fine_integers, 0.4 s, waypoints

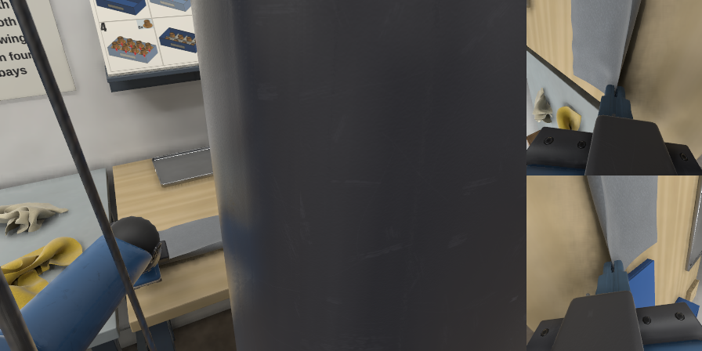R 396 -133 22, 67 0 -74, 74 0 67, 2. L 396 122 23, 67 0 -75, -75 0 -67, 2. Base. Camera -201 89 500, 83 -32 -47, -38 -92 -5
39647,-13288,2223,17949,17941,6872,247,39578,12232,2346,-17975,17987,-6911,245,0,0,0

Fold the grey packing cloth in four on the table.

39653,-13294,2229,17934,17926,6886,1647,39587,12234,2356,-17960,17971,-6923,1645,0,7,2
